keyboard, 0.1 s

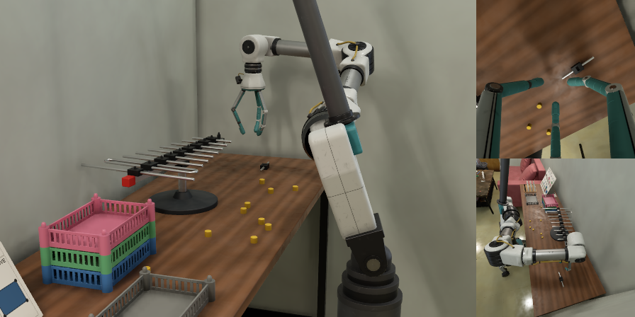R 49 446 2175, -1 100 0, 99 1 14, 51, tips 0 -32 200, 27 16 199, -28 16 199. Base. Camera 597, 0 24 97, 100 0 0

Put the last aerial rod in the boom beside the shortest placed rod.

> d8 f19 w10 e5
